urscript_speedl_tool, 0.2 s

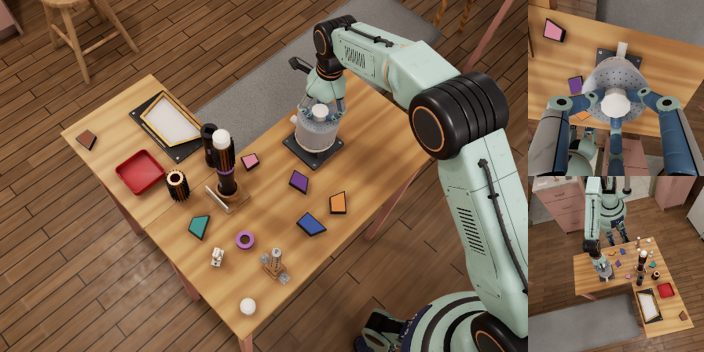R 155 926 657, 0 100 0, 91 0 42, 37, tips 0 -27 146, 23 13 146, -23 13 146. Base. Camera 1084, 1 89 46, 100 -2 0

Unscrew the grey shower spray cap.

speedl(in_tool([0.000, 0.000, 0.000, 0.00, -0.01, -0.39]), a=5)
rq_move(217)
set_thumb([0.000, 0.045, -0.032])
set_index([-0.053, -0.031, -0.056])
set_middle([0.050, -0.031, -0.055])
set_base([0.000, 0.000, 0.00])
